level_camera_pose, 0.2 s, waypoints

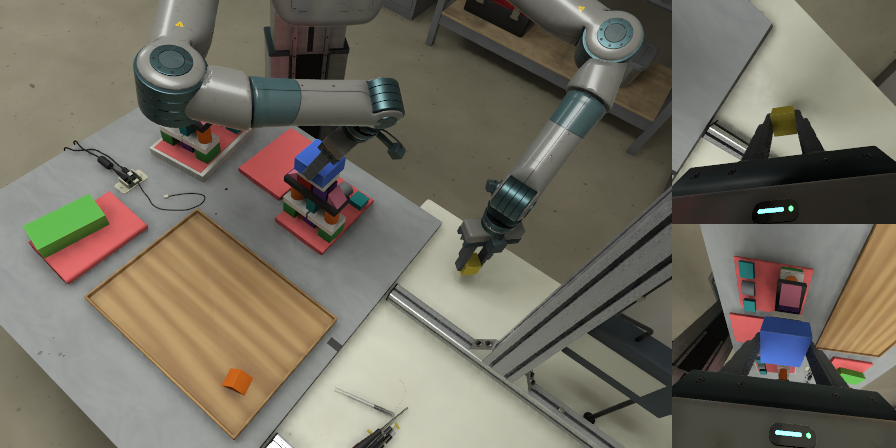R 54 772 688, -32 91 25, -62 0 -79, 77. L 428 949 558, 0 100 0, 99 0 16, 38. Base. Camera 1015, 9 82 56, 99 -11 0
R513693422468591525438500421077 L607737389500600500599500516038 B500500500

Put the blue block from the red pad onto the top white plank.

R513694422468591525438500421067 L607737389501600500599499516000
